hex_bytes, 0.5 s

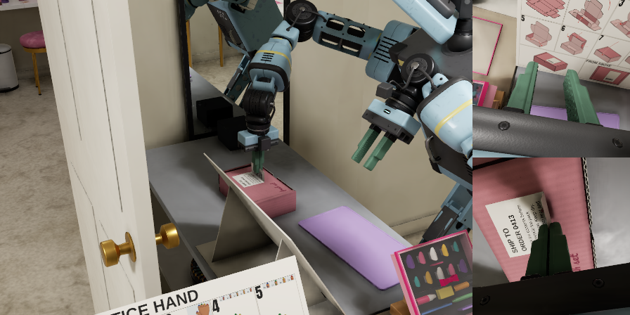R 37 781 1504, -3 100 1, 88 2 47, 0. L 245 539 1059, -57 77 -28, -43 0 90, 30. Base. Camera 875, -2 44 90, 100 3 0

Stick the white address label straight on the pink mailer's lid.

7FF7E87C1800800800FF7800800800800800800B94800800800
